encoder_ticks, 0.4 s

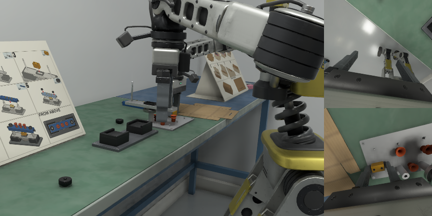R joints 66 79 -81 132 -103 82 -104, 307 -293 25, 0 0 -100, 38 93 0, 44. L joints 90 79 -74 133 101 -102 55, 301 292 166, 0 0 -100, 0 -100 0, 110. Torso joints 405. Base. Camera 255 1020 331, 7 -97 -22, -100 -8 5
2796,2944,1123,3545,871,2979,860,44,3067,2951,1211,3564,3199,891,2674,110,405,0,0,2048

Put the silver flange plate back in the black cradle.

2834,2942,1159,3557,925,3031,872,51,3067,2951,1211,3564,3198,891,2674,110,405,0,0,2048
